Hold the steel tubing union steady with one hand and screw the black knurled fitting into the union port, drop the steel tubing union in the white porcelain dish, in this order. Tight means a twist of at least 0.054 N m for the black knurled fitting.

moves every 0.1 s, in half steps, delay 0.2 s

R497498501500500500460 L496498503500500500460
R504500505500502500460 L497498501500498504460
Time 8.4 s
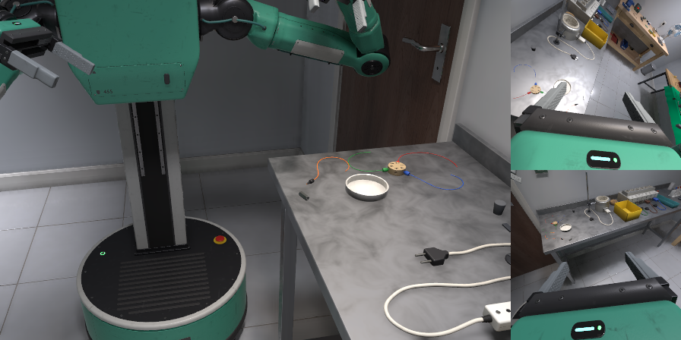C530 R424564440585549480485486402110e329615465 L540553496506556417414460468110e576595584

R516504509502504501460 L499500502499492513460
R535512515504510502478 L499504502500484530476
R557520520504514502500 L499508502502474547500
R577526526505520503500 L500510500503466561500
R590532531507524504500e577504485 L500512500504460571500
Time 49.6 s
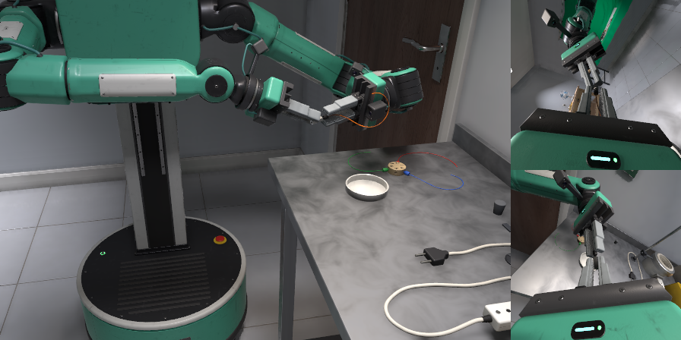C530 R528596472590541516539442428010e386567452 L532596474416509446490594533016e565618591

L497498501598490563500e504494497
L497498501598488563500e499500497
L499498502601488562500e501498498
L499496502601488562500e499502497
L497498501598488563500e501500498
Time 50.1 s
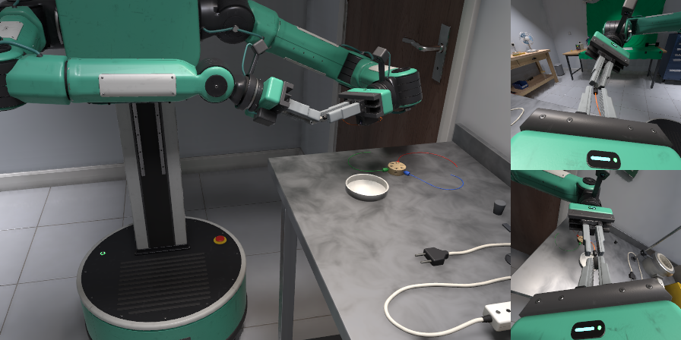C530 R528596472590541516539442428010e386567451 L532597474416509446447505584016e568610594

L496498503591490559493e509482505
L496498503559494537500
L498496504525498513497
hold
L497498501491500495500
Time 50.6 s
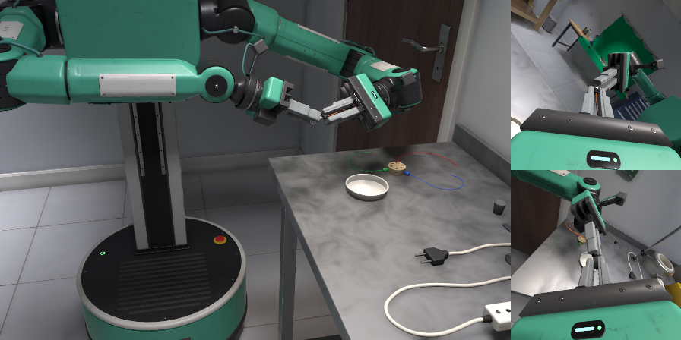C530 R528596473590541516539442428010e386567451 L532597474416509446454436561008e570606595

L497498501457504474500
L499496502422508450497
L498496504404510438500
L496498503400512436500
L497498501399512438500
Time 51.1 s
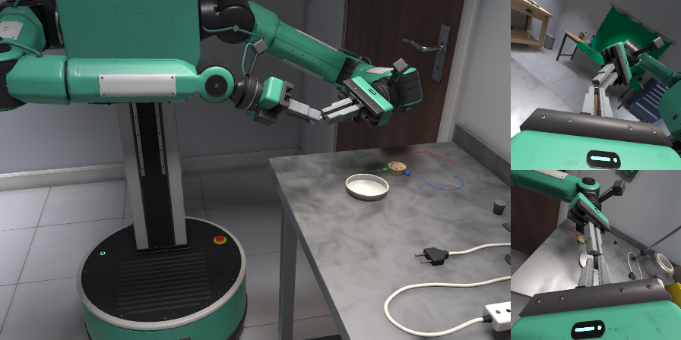C530 R528596473590541516539442429010e386567451 L532596474416510446445475580007e567613593

L497496501401512439500
L499498502402512437500
L498496504400512436500
L498496504399512438500
L496498503399512438500
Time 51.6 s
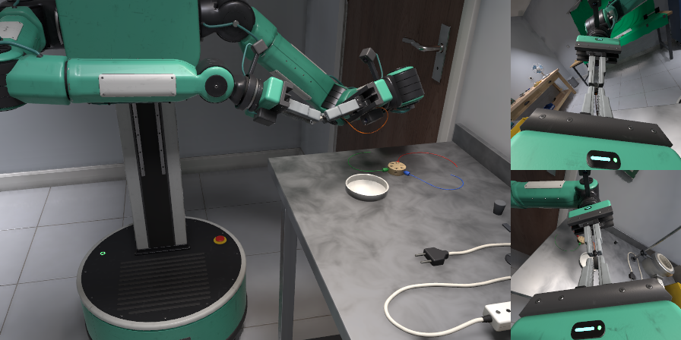C530 R528596473590541516539442428010e386567451 L532597474416510446474580554007e553635581

L497498501400512436500e463536459
L499498502400512436500
L499496502402512437500
L498498504402512437500
L498498504400512436500
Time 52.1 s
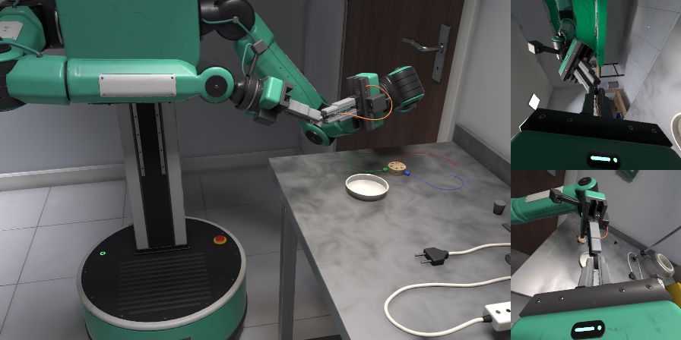C530 R528596473590541516539442428010e386567452 L532597474416510446530590469007e543645570

L498498504400512436500
L499496502400512436500
L499498502400512436500
L499498502399512438500e482510474
L499498502401510439500e495504493
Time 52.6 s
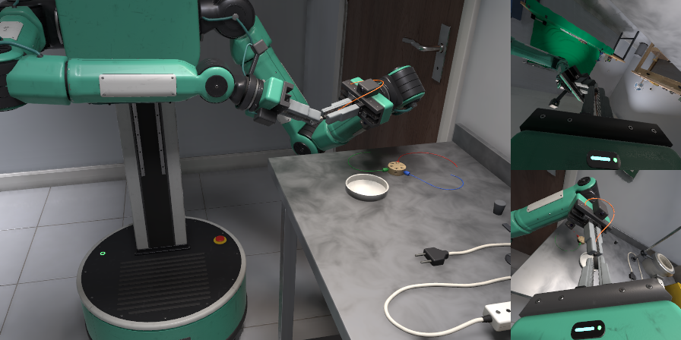C530 R529596473590541516539442428010e386567452 L532597474416510446554516418007e536649562

L498496504402510437500e496502491
L498496504400510436500e503498499
L497498501400512436500e501498498
L499498502400512436500e506496506
L499498502400512436500
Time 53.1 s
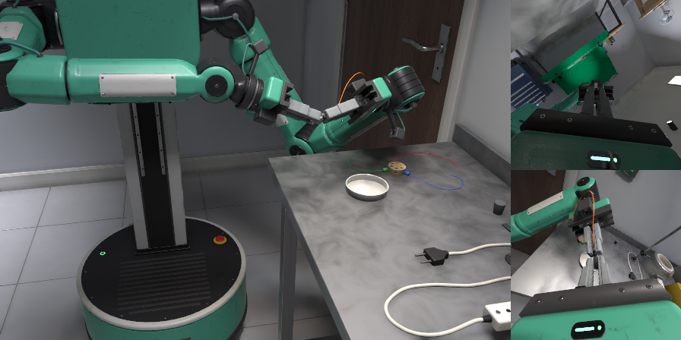C530 R528596472590541516539442428010e386567452 L532597474416509446522415451007e533651558

L498498504407510440500
L497498501441506463500
L497496501478502486500
hold
hold
